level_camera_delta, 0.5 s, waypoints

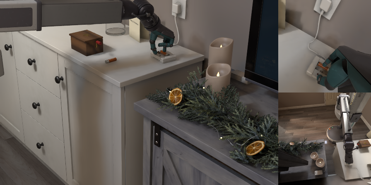R 89 659 1749, -6 99 12, 85 -1 53, 12, tips 15 25 122, 15 69 123, 6 36 86, -9 31 78, -18 32 70. Camera 698, 0 44 90, 100 -1 0

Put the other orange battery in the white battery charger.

R427468487493495500522t500486500i500516500m500500500r500500500l500500500
